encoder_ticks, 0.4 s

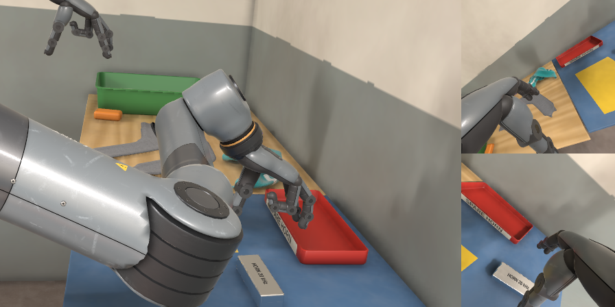R joints 58 36 -64 107 31 -90 83, 593 -10 124, 0 1 -100, 99 -12 0, 96, tips 17 -13 122, 29 106 123, 6 107 125, -13 40 67. L joints -22 61 58 130 81 -96 11, 372 493 302, 0 0 -100, -100 0 0, 96, tips 17 13 122, 29 -106 123, 6 -107 125, -13 -40 67. Torso joints 624. Camera 183 -753 494, 39 87 -30, 92 -38 10
2713,2460,1324,3263,2406,1029,2988,96,17,-13,122,29,106,123,6,107,125,-13,40,67,1799,2747,2709,3529,2974,955,2176,96,17,13,122,29,-106,123,6,-107,125,-13,-40,67,624

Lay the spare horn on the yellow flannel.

2711,2458,1321,3260,2403,1032,2987,91,17,-5,123,29,99,124,6,99,125,-13,40,67,1805,2740,2689,3516,2993,969,2115,91,17,5,123,29,-99,124,6,-99,125,-13,-40,67,624
